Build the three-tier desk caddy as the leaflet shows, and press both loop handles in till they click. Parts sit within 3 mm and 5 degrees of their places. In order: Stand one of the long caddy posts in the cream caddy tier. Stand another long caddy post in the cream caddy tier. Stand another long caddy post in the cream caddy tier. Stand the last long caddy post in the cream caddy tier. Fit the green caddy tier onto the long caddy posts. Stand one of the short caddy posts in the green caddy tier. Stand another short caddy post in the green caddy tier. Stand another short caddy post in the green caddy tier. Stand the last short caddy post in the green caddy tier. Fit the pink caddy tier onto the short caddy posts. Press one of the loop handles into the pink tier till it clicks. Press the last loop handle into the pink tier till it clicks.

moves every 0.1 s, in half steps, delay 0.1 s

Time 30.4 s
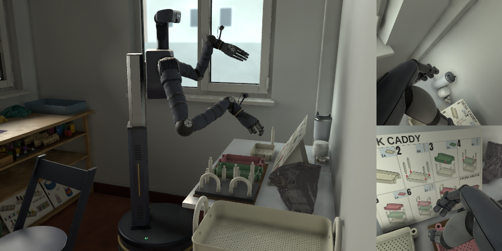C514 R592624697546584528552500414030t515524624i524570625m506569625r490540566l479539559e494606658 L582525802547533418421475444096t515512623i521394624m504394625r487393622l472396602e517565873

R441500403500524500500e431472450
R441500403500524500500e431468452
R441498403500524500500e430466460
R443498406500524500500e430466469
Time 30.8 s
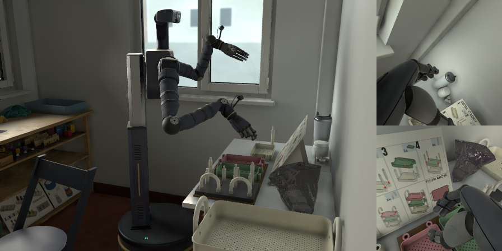C514 R579624676551584520536501407030t515524624i524570625m506569625r490540566l479539559e478600648 L582525802548533418421475444096t515512623i521394624m504394625r487393622l472396602e517566873

R443498406498526499500e430466475
R443500404498526499500e430468481
R443500404500524500500
R441498405500524500500
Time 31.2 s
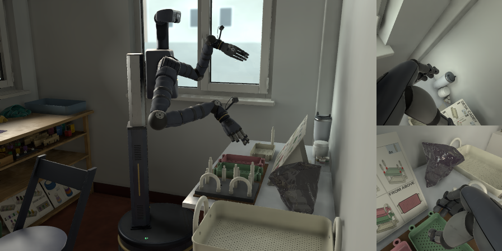C514 R567624655554583510518500402030t515524624i524570625m506569625r490540566l479539559e463593642 L582525802548533418421475444096t515512623i521394624m504394625r487393622l472396602e517566873

R441498405498524499500e434480505
R443498406498524499500e441482507
R443502404500526500500e448486512
R447508405498526499500e458492515
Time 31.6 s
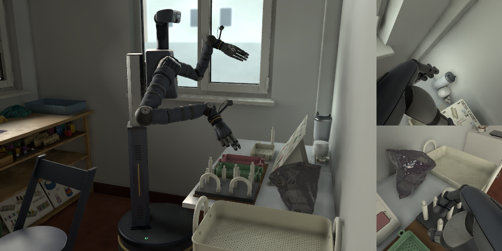C514 R554623634556583501501501400030t515524624i524570625m506569625r490540566l479539559e448588643 L582525802548533418421475444096t515512623i521394624m504394625r487393622l472396602e517566873

R456520410498522499500e471498514
R480542434500516500500e495508511
R506560460500510500500e517520507
R525566480e530526505
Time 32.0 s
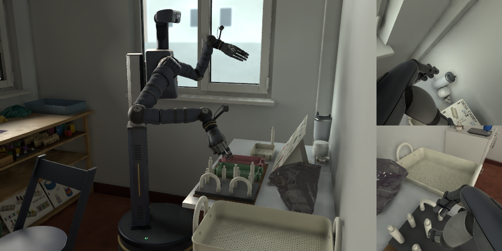C514 R546628616555583492485501401030t515524624i524570625m506569625r490540566l479539559e442587645 L582525802548533418421475444096t515512623i521394624m504394625r487393622l472396602e517565873

R528564492e534528506
R524552497e529524507
R517540499e523518507
R510522501e513510504
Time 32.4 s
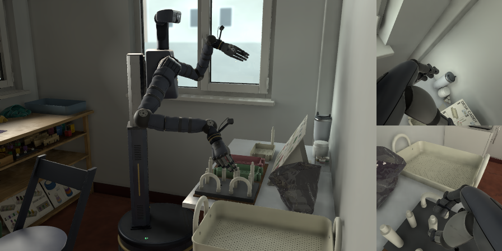C514 R551641612555583491484500401030t515524624i524570625m506569625r490540566l479539559e448593647 L582525802548533418421475444096t515512623i521394624m504394625r487393622l472396602e517566873

R504508501
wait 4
R498500499
hold
hold
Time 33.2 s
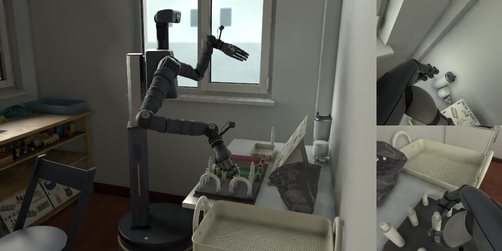C514 R552644612555583491484500401030t515524624i524570625m506569625r490540566l479539559e450594647 L582525802548533418421475444096t515512623i521394624m504394625r487393622l472396602e517566873

hold
Rt500503500i499498500m499498500
Rt500506500i499496499m499496499
Ri499496499
Rt501506499i499496499m499496498
Rt501507499i500497499m499496498
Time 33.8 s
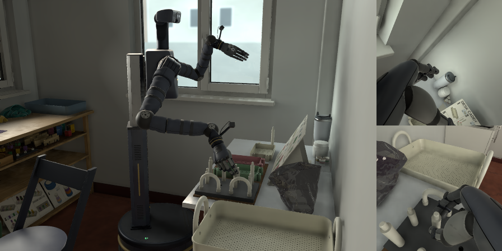C514 R552644612555583491484500401021t515530624i522566624m505566624r490540566l479539559e450594647 L582525802548533418421475444096t515512623i521394624m504394625r487393622l472396602e517566873

Rt501506499i500497499m499496498
Rt501505500i500497500m500497499
Rt501506499m500497499
Rt500507498m500497499
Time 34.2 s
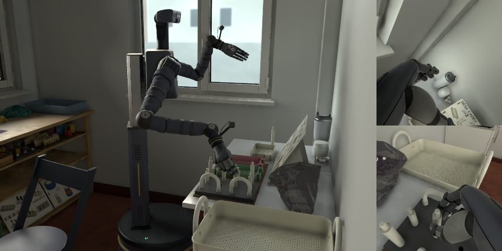C514 R552644612555583491484500401013t516535624i522564624m504562622r490540566l479539559e450594647 L582525802548533418421475444096t515512623i521394624m504394625r487393622l472396602e517566873

Rt499508498
hold
hold
R499480502t500508498
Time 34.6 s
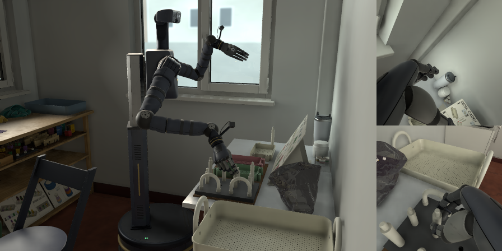C514 R552644612555583491484500401012t515536624i522564624m504562622r490540566l479539559e450594647 L582525802548533418421475444096t515512623i521394624m504394625r487393622l472396602e517566873

R499456502
R501428502e496474480
R503408509500498500500e499468475
R510402528500492500500e503472476
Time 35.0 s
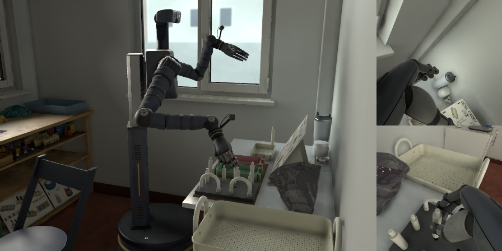C514 R552633613555583491484500401012t515537624i522564625m504562622r490540566l479539559e449591645 L582525802548533418421475444096t515512623i521394624m504394625r487393622l472396602e517566873

R519412549500488500500e513478479
R528440573500482500500e522486482
R536468590500478500500e531494486
R540492598500476500500e536502490
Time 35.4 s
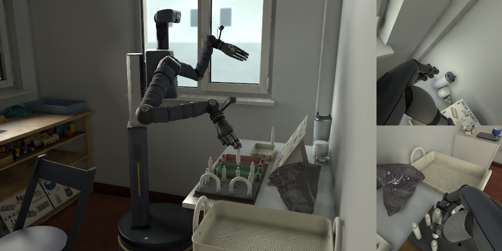C514 R557617626556583497494500400012t515537624i522564625m504562622r490540566l479539559e451586640 L582525802548533418421475444096t515512623i521394624m504394625r487393622l472396602e517565873

R539504599500474500500e542506492
R538508601500474500500e546508493
R538508601500474500500e551512498
R541506600500474500500e555516504
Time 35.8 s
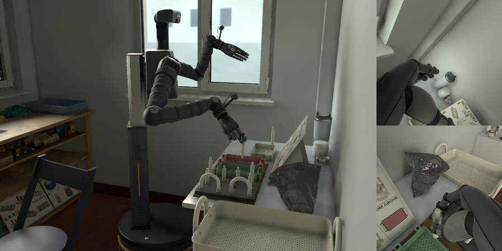C514 R565617648555583507513500401012t515537624i522564625m504562622r490540566l479539559e460587638 L582525802548533418421475444096t515512623i521394624m504394625r487393622l472396602e517566873

R538508601502474501500e557522511
R538508601502474499500e557528517
R538508601502474499500e559532526
R538506601500474500500e559536534
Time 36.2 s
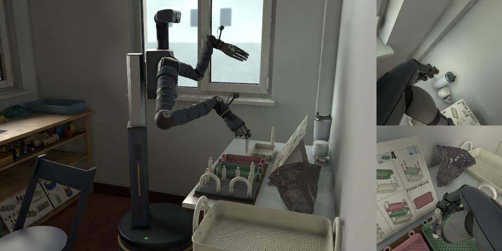C514 R574619670553583517531500405012t515537624i522564625m504562622r490540566l479539559e472592641 L582525802548533418421475444096t515512623i521394624m504394625r487393622l472396602e517566873

R538506601500474500500e559536541
R540508602502476501500e558536544
R540508602502476501500e556534548
R538506601501474498500e554530550
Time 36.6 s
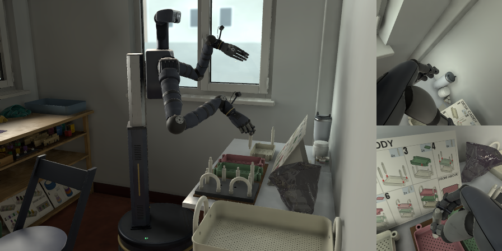C514 R582621692549583526548500412012t515537624i522564625m504562622r490540566l479539559e486600649 L582525802548533418421475444096t515512623i521394624m504394625r487393622l472396602e517565873

R538508601501474498500e551526551
R539508599500474500500e553522553
R539506599502474501500e552516555
R538506601502474501500e552512555
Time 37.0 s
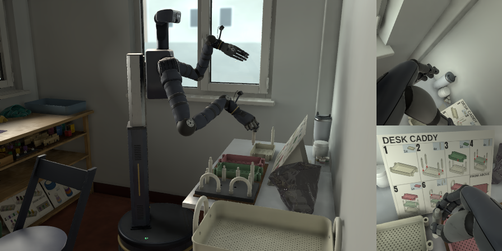C514 R591623714543583535564500423012t515537624i522564625m504562622r490540566l479539559e498606661 L582525802548533418421475444096t515512623i521394624m504394625r487393622l472396602e517565873

R540508602500476500500e552508557
R540508602501476498500e551506559
R541506600501476498500e549502559
R539506599500474500500e547498560
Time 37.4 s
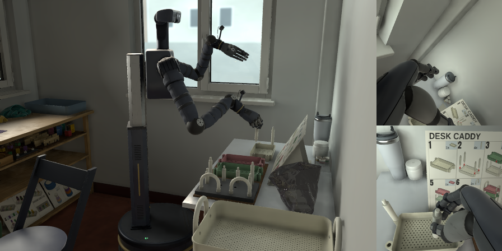C514 R599624737536583543577500436012t515537624i522564625m504562622r490540566l479539559e509608673 L582525802548533418421475444096t515512623i521394624m504394625r487393622l472396602e517566873

R539508599502474501500e547494560
R537512599502476501500e545490559
R536516590500478500500e539488558
R526520566500484500500e525492543
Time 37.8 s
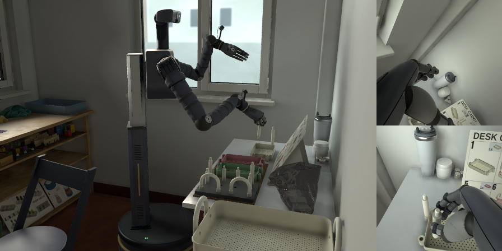C514 R608627759527583549587500451012t515537624i522564625m504562622r490540566l479539559e520607686 L582525802548533418421475444096t515512623i521394624m504394625r487393622l472396602e517566873

R515522540502490499500e513498527
R507516517
hold
R499500498500500500500
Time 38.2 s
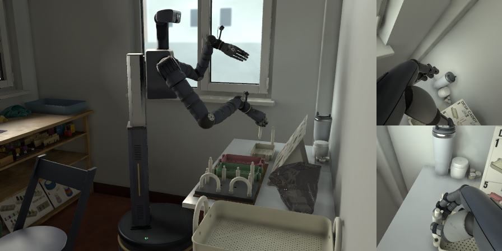C514 R611630767524583551590500457012t515537624i522564625m504562622r490540566l479539559e523606693 L582525802548533418421475444096t515512623i521394624m504394625r487393622l472396602e517566873

R498500499
R500502500
R498514501497500497500
R494526500495500494500
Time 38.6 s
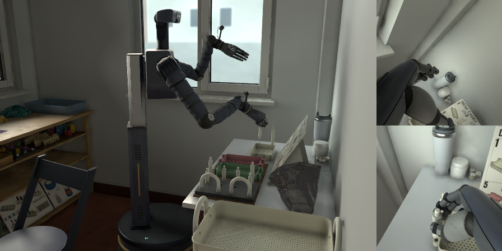C514 R611631767524583550590500457012t515537624i522564625m504562622r490540566l479539559e523606693 L582525802548533418421475444096t515512623i521394624m504394625r487393622l472396602e517566873

R493534502495500494500
R496536501495502496500
R498534501
R498526499
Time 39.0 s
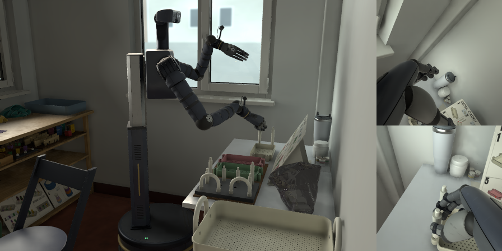C514 R610638767527584547590495457012t515537624i522564625m504562622r490540566l479539559e521608694 L582525802548533418421475444096t515512623i521394624m504394625r487393622l472396602e517566873

R498514499
hold
hold
hold
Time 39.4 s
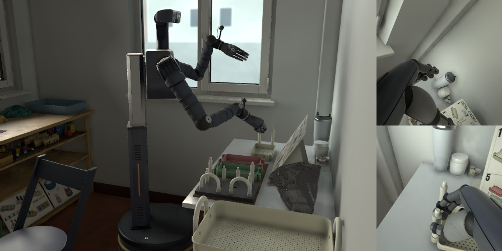C514 R609640767527584547590495457011t515537624i522564625m504562622r490540566l479539559e520609695 L582525802548533418421475444096t515512623i521394624m504394625r487393622l472396602e517566873

Rt500505498i500498499m500497499
R502500501t500502500i500499500m500499500
R500498500t500499500i500501500m500501500
R501494498t500498500i500502500m500502500
R497480495t500497500i500503500m500504500
R495460490t500496500i500504500m500505500e506492481
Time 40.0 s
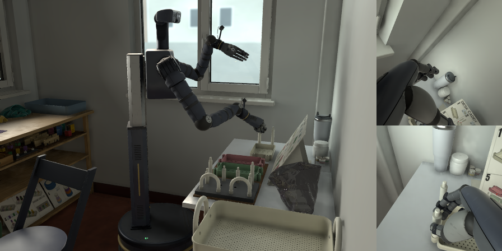C514 R609640767527584547590495457014t515535624i523566625m504563622r490540566l479539559e520609695 L582525802548533418421475444096t515512623i521394624m504394625r487393622l472396602e517566873

R487442473501502498500t500490500i500504500m501505501e505490468
R481434451500508500500i501502500m502503502
R472450427502516501500i501500501m502501502
R467472409502522501500t500497500
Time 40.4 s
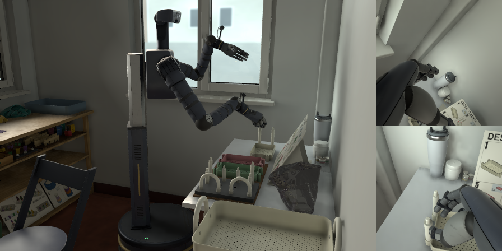C514 R607629761529584546589495454028t515527624i523570625m504569623r490540566l479539559e520607689 L582525802548533418421475444096t515512623i521394624m504394625r487393622l472396602e517566873

R466488398499526502500m501500501e458506439
R465496393499528502500e456502439
R465500393502528501500e451502441
R465502393502528501500e448500443
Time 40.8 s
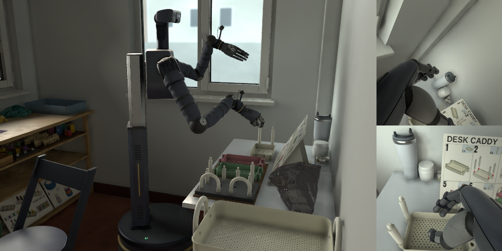C514 R600625740536584541579496439030t515524624i524570626m506569625r490540566l479539559e511608676 L582525802548533418421475444096t515512623i521394624m504394625r487393622l472396602e517566873

R465502393500530500500e450494445
R465500395500530500500e451490448
R465498395502528501500e450488450
R467498396501528502500e450484450
